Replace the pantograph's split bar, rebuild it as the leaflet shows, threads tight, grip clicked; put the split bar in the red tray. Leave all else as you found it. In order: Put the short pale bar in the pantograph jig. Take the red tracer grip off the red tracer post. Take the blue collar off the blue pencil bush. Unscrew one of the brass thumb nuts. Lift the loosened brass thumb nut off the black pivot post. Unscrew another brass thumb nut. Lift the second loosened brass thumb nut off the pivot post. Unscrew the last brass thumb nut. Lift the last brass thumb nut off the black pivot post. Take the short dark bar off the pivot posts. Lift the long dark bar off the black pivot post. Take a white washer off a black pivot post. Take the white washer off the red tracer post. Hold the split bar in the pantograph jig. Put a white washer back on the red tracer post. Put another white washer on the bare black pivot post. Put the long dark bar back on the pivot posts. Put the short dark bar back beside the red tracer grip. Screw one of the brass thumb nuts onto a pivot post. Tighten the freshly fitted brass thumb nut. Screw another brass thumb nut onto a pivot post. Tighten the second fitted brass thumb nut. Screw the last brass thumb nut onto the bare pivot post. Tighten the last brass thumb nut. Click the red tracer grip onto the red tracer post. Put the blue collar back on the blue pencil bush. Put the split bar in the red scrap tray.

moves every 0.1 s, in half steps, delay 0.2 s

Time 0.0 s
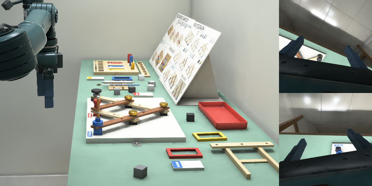C513 R438574542500600501467499594110e437531468 L412556634499600501466499594110e347513667

hold
B503501499
B510504497
B520508494
B531511492
B540514489
B548517487
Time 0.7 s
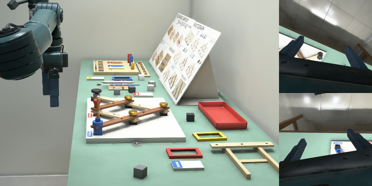C513 R443574545500600501468499595110e440531470 L418556637499600501467499594110e351513670

B554520485
B559521484
B562522483
B563523483
B562522483
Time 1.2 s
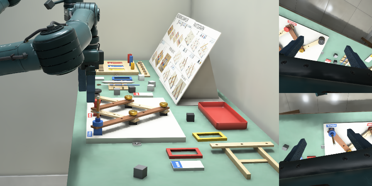C513 R466574558500600501473499596110e458531483 L446556651499600501472499596110e379513687

B561522483
B556520485
B551518486
B543516488
B535513490
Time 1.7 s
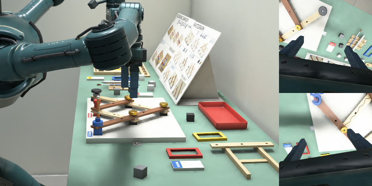C513 R495574572500600501479499598110e482531497 L480556666499600500478499598110e416513706

B526510493
B517506495
hold
hold
hold
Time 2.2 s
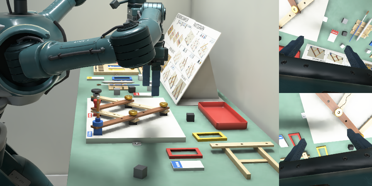C513 R508574577500600501482499598110e495531504 L497556672499600500481499598110e436513715

hold
hold
hold
hold
R510498484500500500460
R521498463500502500460
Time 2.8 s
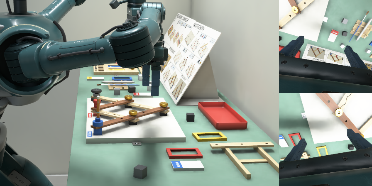C513 R507574577500600501482499598110e494531504 L496556672499600501481499598110e436513715

R540496439500504500460
R559496424500504500460
R573498422497504500460
R582502427497504500461
R593506439497504500500
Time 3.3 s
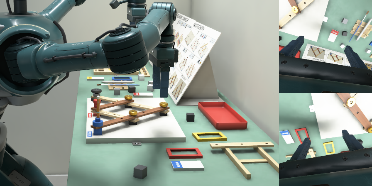C513 R516573565500600501484499599081e490534496 L496556672499600501481499598110e436513715

R599508450499504498500e508502509
R604512461499504498500e518496527
R606514473
R607516480
R600514485499500498500
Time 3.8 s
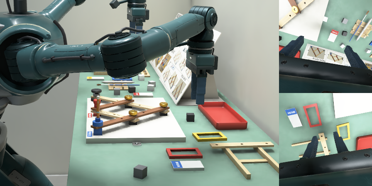C513 R541575550500600500488500599042e491535497 L496556672499600501481499598110e436513715

R577512489
R553508494
R527504498
hold
hold
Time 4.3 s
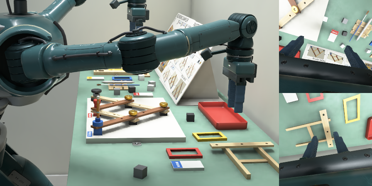C513 R564578545499600500488500599042e499536511 L496556672499600501481499598110e436513715

hold
R515500505
R529506509
R525532508
R514556504
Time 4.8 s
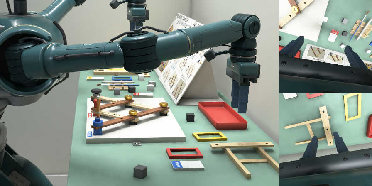C513 R566578545500600500488500599042e500536513 L496556672499600501481499598110e436513715

R506568500
R501570502500500500500
R500570500
R500566500
R500550500
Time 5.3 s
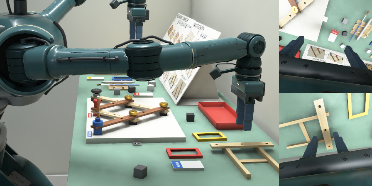C513 R570592547500600500488500599042e502543516 L496556672499600501481499598110e436513715

R500532500
R500516500
hold
hold
R500500500500500500477
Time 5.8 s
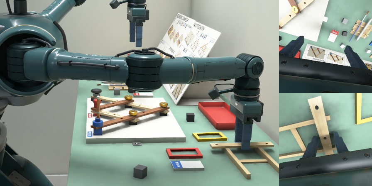C513 R570604547500600500488500599042e502548516 L496556672499600501481499598110e436513715

hold
hold
hold
hold
hold
R500496500500500500494
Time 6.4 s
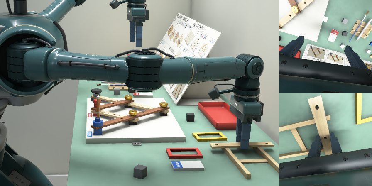C513 R570604547500600500488500599025e502548516 L496556672499600501481499598110e436513715

R500486500
R500472500
R500456500
R500438500
R500420500500502500500
R498404501500504500500
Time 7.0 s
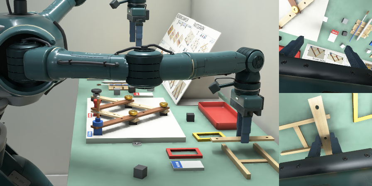C513 R570598547500600500488500599025e502545516 L496556672499600501481499598110e436513715

R487402500500506500500
R472412498500506500500
R441446493498506501500
R411478492498506501500
R397496488501506502500e452498407
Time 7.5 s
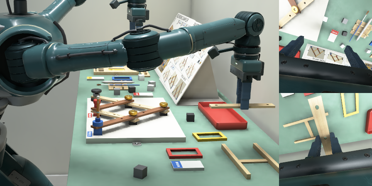C513 R567575547501600500492500600025e500535515 L496556672499600501481499598110e436513715

R395500487501506502500
R395500482501506502500
R399502474501506502500
R404500461501506502500
R409500452500506503500
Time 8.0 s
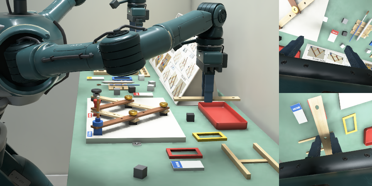C513 R541572543501600499497501600025e488535493 L496556672499600501481499598110e436513715

R417500440500508503500
R423500432
R428502422501506502500
R434500420501506502500
R438500421500504503500
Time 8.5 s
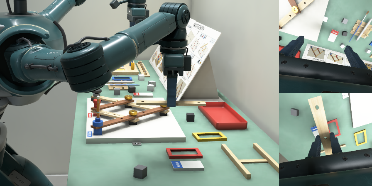C513 R517572529501600500503500600025e470539476 L496556672499600500481499598110e436513715

R443500427500504503500
R455500444
R472500464
R487500482
hold
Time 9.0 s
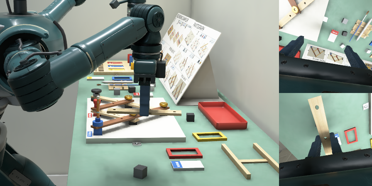C513 R501572510500600500507500600025e448546465 L496556672499600501481499598110e436513715

hold
hold
B498500495
B493502482
B487504467
B486505463
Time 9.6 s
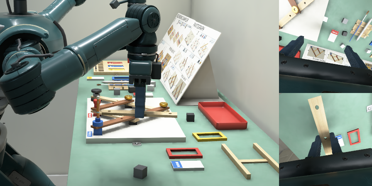C513 R499572507500600500508500600025e445546465 L496556671499600501482499598110e437513715

B490503472
hold
hold
hold
hold
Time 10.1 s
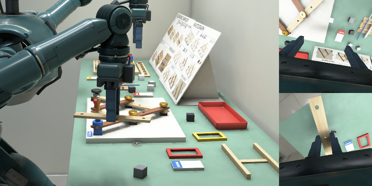C513 R484572499500600500518500598025e427546462 L498556663499600501491499600110e443513712

hold
L491504484500500500460
L481510466500500500460
L468516444500500500460
L456522424500500500460
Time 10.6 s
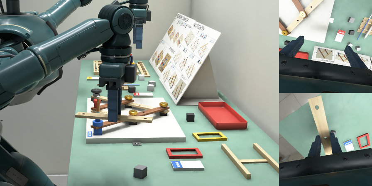C513 R485572499500600500517500599025e428546462 L497556662499600501491499600109e443513712

L450526414500500500460e519480473
L448528408498500501460e523474465
L449526409
L448526408
L449526409
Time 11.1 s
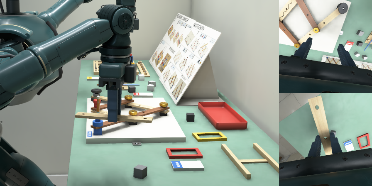C513 R485572499500600500517500599025e428546462 L486562642500600501491499600064e447508706

L448528408e532470436
L449530409
L451536415
L466558439497500500500
L483578467
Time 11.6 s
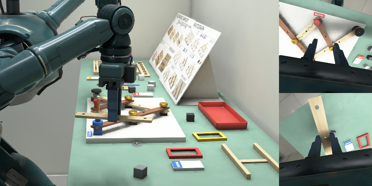C513 R485572499500600500517500599025e428547462 L472570617500600501491499600042e457501689

L494570487e525514474
L499548496
L500522500
hold
L501500502
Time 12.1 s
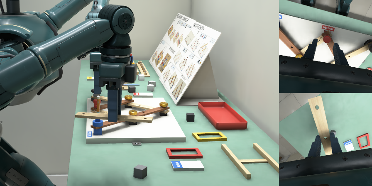C513 R485572499500600500517500599025e428547462 L467586608500600500491500600042e464503678

hold
L500502500
L500510503
L498522504
L498534504
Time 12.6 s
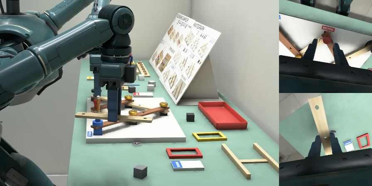C513 R485572499500600500517500599025e428547462 L467587609500600500491500600042e464503678

L498540504
L500534503503500500500
L500522500
L500510500
hold
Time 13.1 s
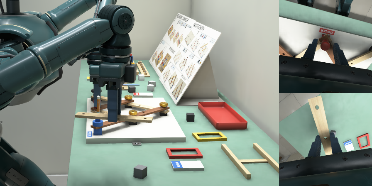C513 R485572499500600500517500599025e428547462 L466596610500600501491499600042e467506677

L500500500
hold
L500500500500500500460
L500500500500500500460
L500500500500500500460
hold
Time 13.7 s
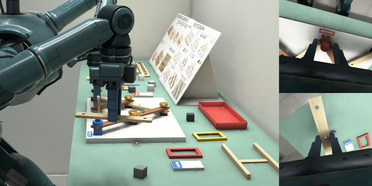C513 R485572499500600500517500599025e428547462 L466596610500600501491499600036e468507676

hold
hold
hold
L500492500
L500486500
L500480500
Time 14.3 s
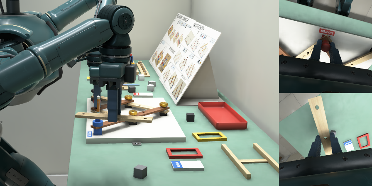C513 R485572499500600500517500599025e428547462 L466596610500600501491499600022e468507676

L500478500
L501472507
L500468518
L500478550e469494556
L502494580e458506583
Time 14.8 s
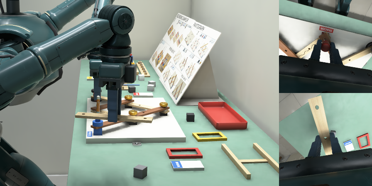C513 R485572499500600500517500599025e428547462 L466590611500600501491499600022e466505678

L500522587e462522582
L500544574e476530565
L500556540e502530530
L500560513e521526500
L500548500e522516489
